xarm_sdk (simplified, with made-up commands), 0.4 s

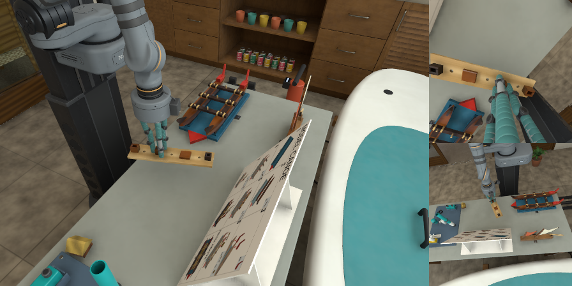R 371 -163 103, 0 0 -100, -19 -98 0, 23. Base. Camera 769 -628 685, -31 66 -68, 90 44 2
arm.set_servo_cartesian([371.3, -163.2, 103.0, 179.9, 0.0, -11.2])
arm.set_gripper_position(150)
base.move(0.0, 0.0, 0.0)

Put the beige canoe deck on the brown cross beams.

arm.set_servo_cartesian([374.6, -67.5, 138.7, 180.1, 0.4, 1.9])
arm.set_gripper_position(4)
base.move(0.0, -0.1, 0.0)
